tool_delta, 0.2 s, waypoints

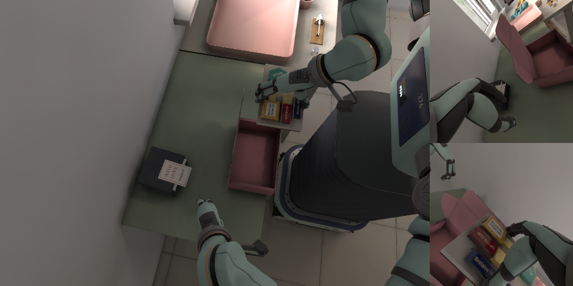R 149 548 314, -1 100 1, -98 -1 19, 81, tips 13 -18 99, 18 94 101, 3 93 103. L -19 641 55, 0 100 0, 39 0 -92, 30, tips 13 -18 105, 18 -60 105, 4 -61 105. Base. Camera 819, -1 93 36, 100 2 0

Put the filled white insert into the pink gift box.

R529491543501500499500t499510503i500488504m500493501 L499500500500500500499t500500500i500500500m500500500 B500500500
